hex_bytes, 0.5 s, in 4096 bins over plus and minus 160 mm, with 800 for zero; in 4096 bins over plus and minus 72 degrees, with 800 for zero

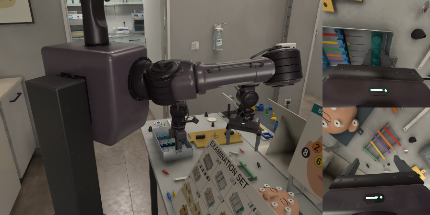R 316 552 929, 0 100 1, -88 -1 47, 103. L 66 672 1097, -1 100 -1, 21 -1 -98, 24. Base. Camera 709, -1 38 93, 100 3 0

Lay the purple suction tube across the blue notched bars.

89A93BAA78017FC446C7268C6A53D1800800800C7F800800800
